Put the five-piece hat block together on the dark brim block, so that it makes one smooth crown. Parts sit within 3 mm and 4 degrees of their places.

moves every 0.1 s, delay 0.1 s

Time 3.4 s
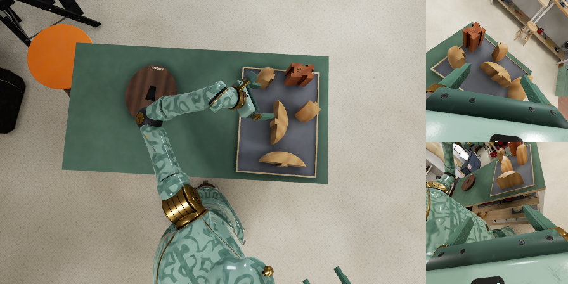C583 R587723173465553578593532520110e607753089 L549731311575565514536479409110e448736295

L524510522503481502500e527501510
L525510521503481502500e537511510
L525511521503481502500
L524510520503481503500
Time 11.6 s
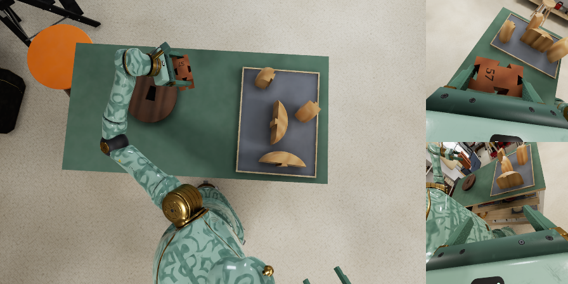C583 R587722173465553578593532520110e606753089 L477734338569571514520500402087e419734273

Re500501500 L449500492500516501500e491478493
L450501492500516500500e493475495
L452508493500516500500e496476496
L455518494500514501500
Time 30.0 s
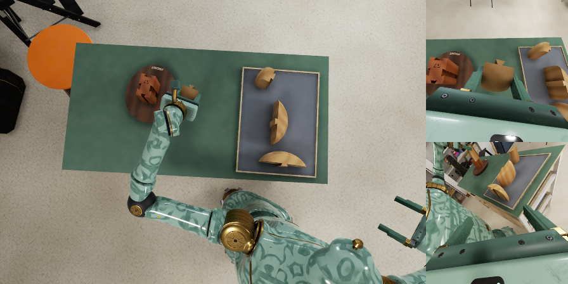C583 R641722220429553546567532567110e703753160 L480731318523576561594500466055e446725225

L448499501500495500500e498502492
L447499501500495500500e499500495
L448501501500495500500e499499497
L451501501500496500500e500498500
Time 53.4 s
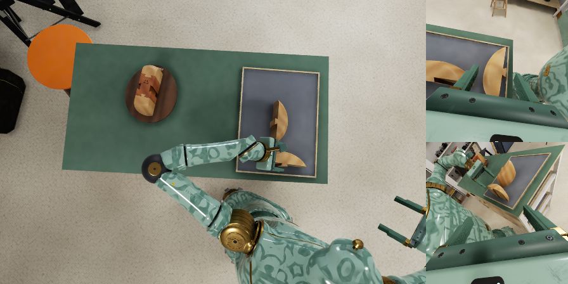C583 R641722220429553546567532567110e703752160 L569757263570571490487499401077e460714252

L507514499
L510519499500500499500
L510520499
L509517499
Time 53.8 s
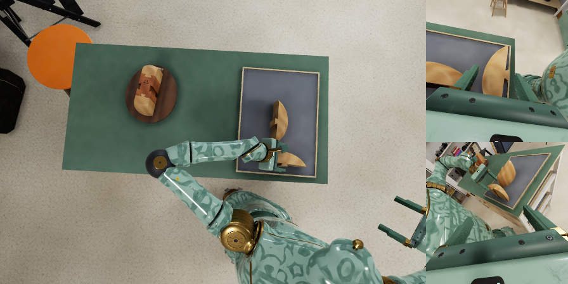C583 R641723220429553546567532567110e703752160 L572765263570570490487499401077e463713256

L506512499
L503508499
L501503500
hold
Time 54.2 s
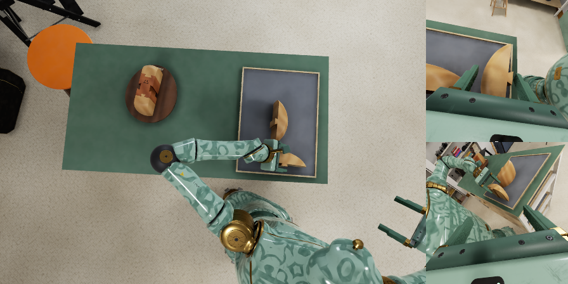C583 R641722220429553546567532567110e703752160 L575770263570570490487499401077e466714260

hold
L500500499500500500460
L500500499500500500460
L500500500500500500460
L500500500500500500490
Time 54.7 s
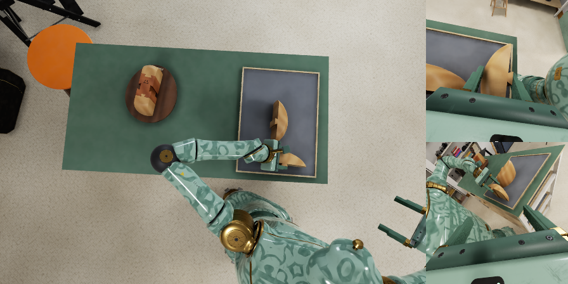C583 R641722220429553546567532567110e703752160 L575770263571570490487499401054e466714260

L500500500500500500490
L500500500500500500490
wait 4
L500493500
L500484500
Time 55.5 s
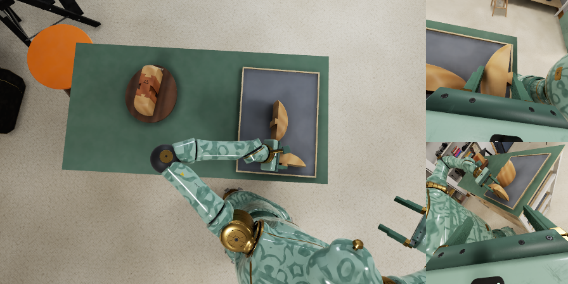C583 R641723220429553546567532567110e703752160 L575770263570570490487499401054e466714260

L499470501
L496457503500499499500
L492451508500497499500e491491487
L488452514500496499500e490493486
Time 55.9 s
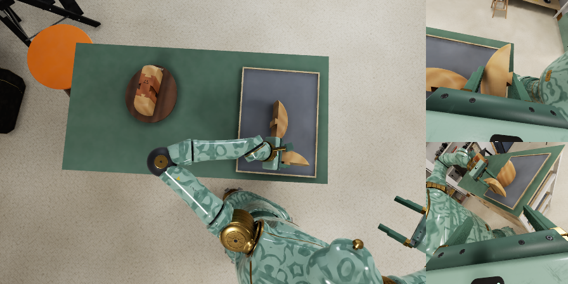C583 R641722220429553546567532567110e703752160 L573755264570571491489498401054e464712258

L482456521500495499500e489499486
L477462527500493499500e488504485
L472469531501492499500
L468475534501490500500
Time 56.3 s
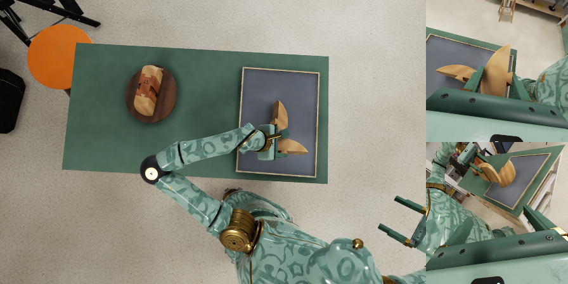C583 R641722220429553546567532567110e703753160 L565738275571570497498498400054e459710251

L465482536500489500500
L463487538500489499500
L462492538501489499500
L461496537501488500500
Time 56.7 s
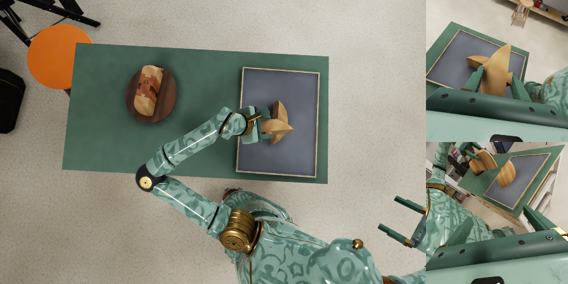C583 R641723220429553546567532567110e703753160 L549731291571570509513499401054e455715246

L459498536500487500500
L458498535500487500500
L457498534501487500500
L456498532501487500500
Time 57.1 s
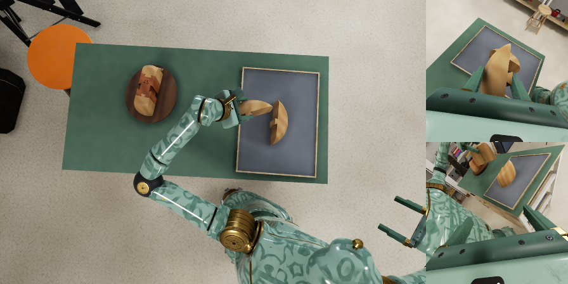C583 R641722220429553546567532567110e703753160 L531731306568570522531499405054e453718242

L455499531500487500500
L454499530500487500500e499505497
L453499528501486500500e499505497
L452498527501486500500e499503497
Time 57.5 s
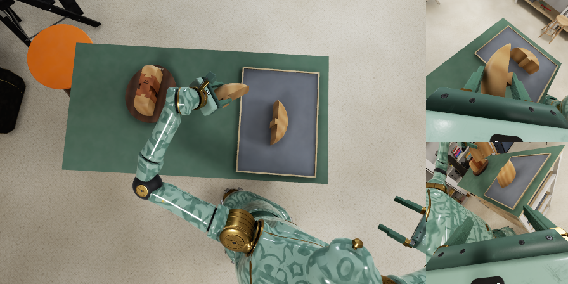C583 R641723220429553546567532567110e703753160 L511731320562571534549499413054e452720240

L451497524500485500500e500501498
L450498522500485500500e500501498
L449499520501485500500e501500499
L448499518501485501500e501501499
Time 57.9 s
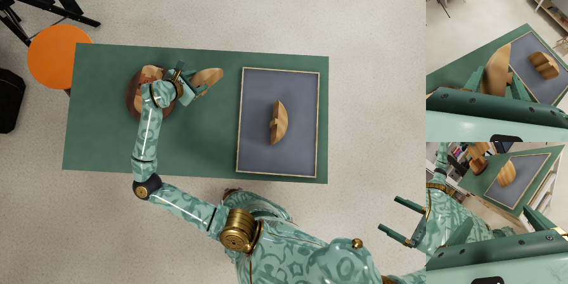C583 R641722220429553546567532567110e703753160 L489731330553571547567499425054e451721239

L447499515500484501500
L447499513500484500500
L446498510501484500500
L445498507501484500500
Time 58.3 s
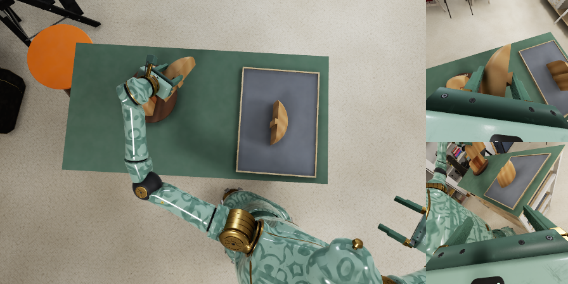C583 R641723220429553546567532567110e703753160 L466731337541571558582499443054e451721239

L445498503500484500500
L446499500500484501500
L450499498500485501500
L455500496501487500500
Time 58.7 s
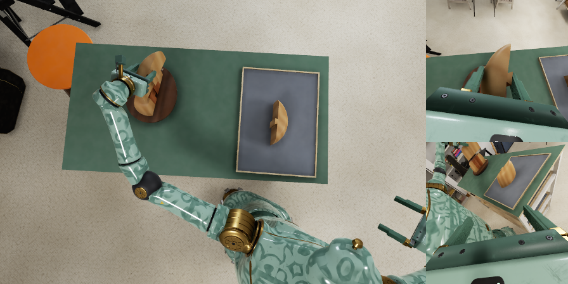C583 R641722220429553546567532567110e703753160 L442731338526571565593500464054e451720239

L464501495501490500500
L472502495500492501500
L482502497500494501500
L490503498
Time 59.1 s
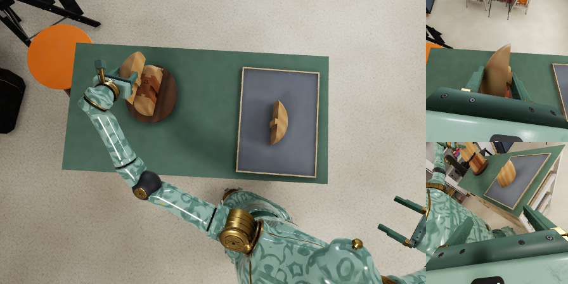C583 R641722220429553546567532567110e703753160 L428732336516571568597500477054e451719239

L496501498500499500500
L499499499
hold
hold
L500498499501500500500
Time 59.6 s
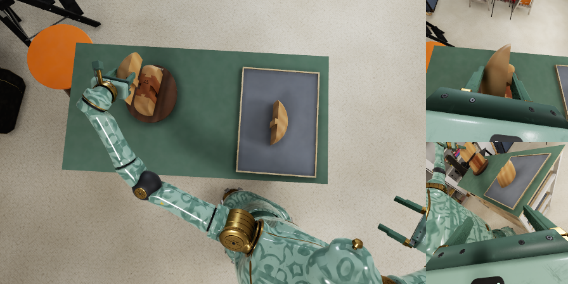C583 R641722220429553546567532567110e703753160 L426733336515571568598500479054e451719239

hold
hold
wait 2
L501497498
hold
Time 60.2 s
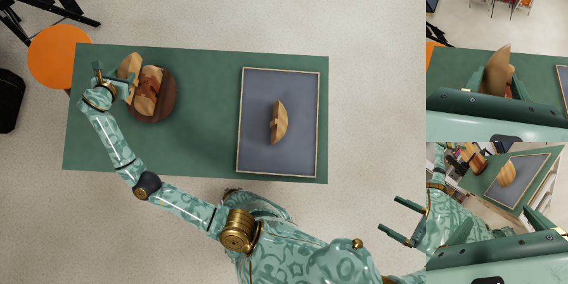C583 R641722220429553546567532567110e703753160 L426733336515571569598501479054e451719239

hold
hold
L500502499
L500505499500500501500
L500507499
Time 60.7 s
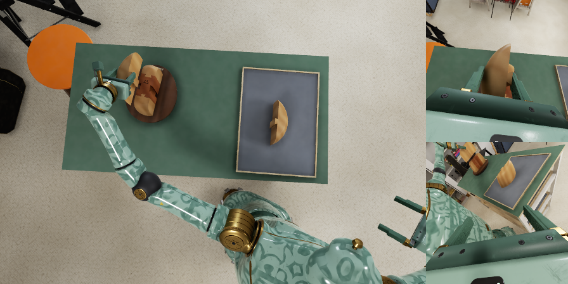C583 R641722220429553546567532567110e703753160 L426734336515571569598500479054e451720238

L501508499500500501500
L501507499
L500506499
L500505499
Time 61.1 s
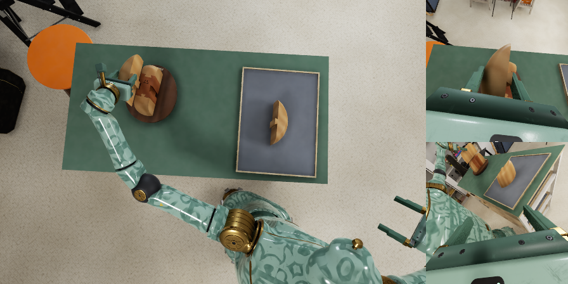C583 R641723220429553546567532567110e703753160 L426738336513571569598502479054e450721237

L501504498
hold
hold
L500498499
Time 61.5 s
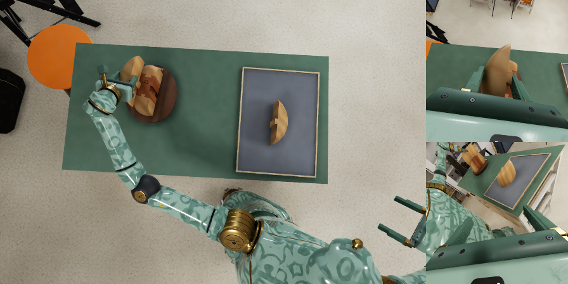C583 R641722220429553546567532567110e703753160 L426740336514571569598502479054e450722236

hold
hold
L500504499500500501500
L500511499
L500519499
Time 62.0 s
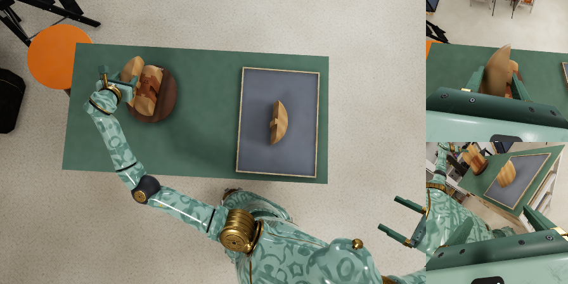C583 R641722220429553546567532567110e703753160 L426742336513572569598502479054e450722236

L500524499
L500525499
L500523498
L500516498
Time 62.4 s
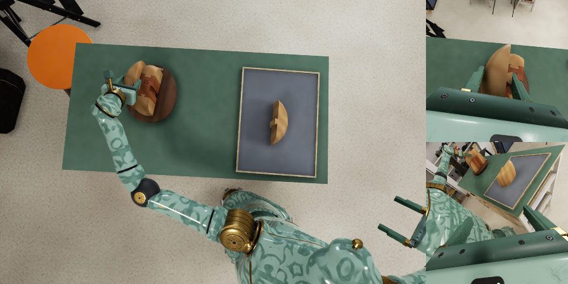C583 R641722220429553546567532567110e703753160 L426753336513571569598502479054e449725233

L501509499
L501503499
hold
hold
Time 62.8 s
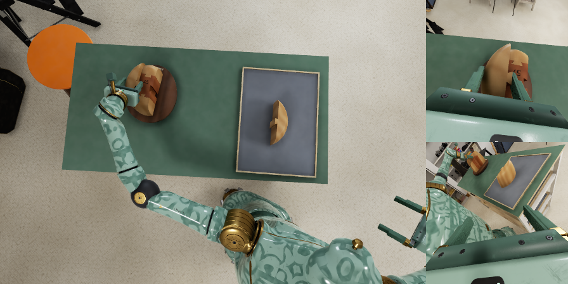C583 R641722220429553546567532567110e703753160 L427757336513572569598502479054e449726232

L500499499500500500522
hold
hold
hold
hold
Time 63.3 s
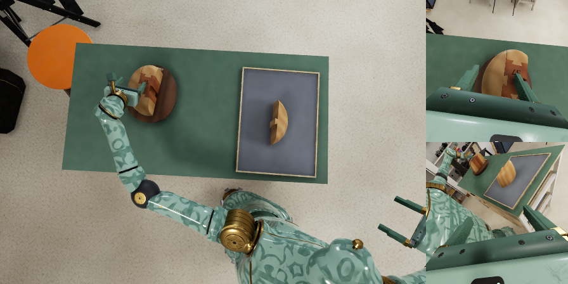C583 R641723220429553546567532567110e703753160 L427757335513572569598502479076e449726232

hold
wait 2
L503496501
L509492502e501504500
L523490506
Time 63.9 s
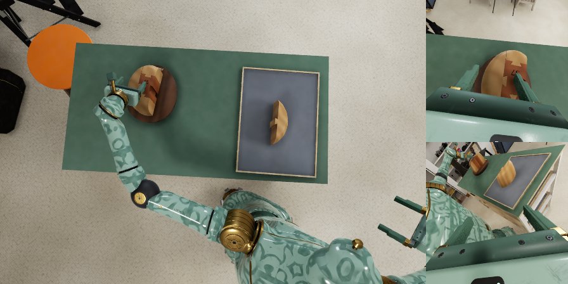C583 R641722220429553546567532567110e703753160 L428756336513572569598502479076e449726232

L536491510499499500500
L545494511
L550495511499499500500
L552496510499499500500
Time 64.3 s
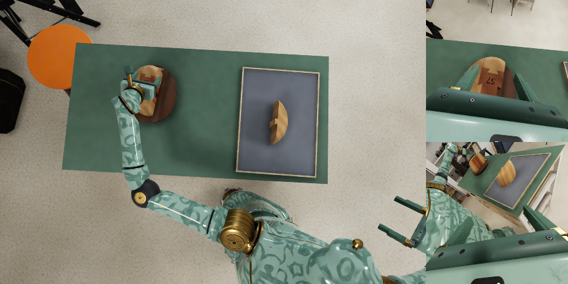C583 R641723220429553546567532567110e703753160 L444753340512572568598502480076e449727232

L552497508499499500500
L552498506
L552499504498500500500
L553500502498499500500
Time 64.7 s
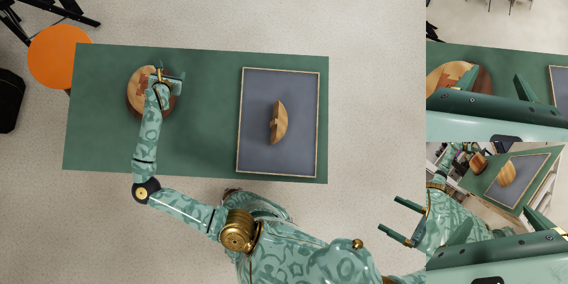C583 R641723220429553546567532567110e703753160 L468752344511573567598502482076e450724236

L553500501
L553499498499499499500
L553499495498499499500
L552500493498500500500
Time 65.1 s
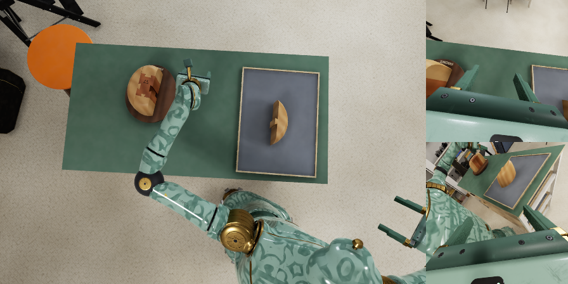C583 R641723220429553546567532567110e703753160 L491752344510575565599502484076e453720242

L552500490498500500500
Re500500499 L552500487498499500500e513485519
L551500484e515483519
L549499481499499500500
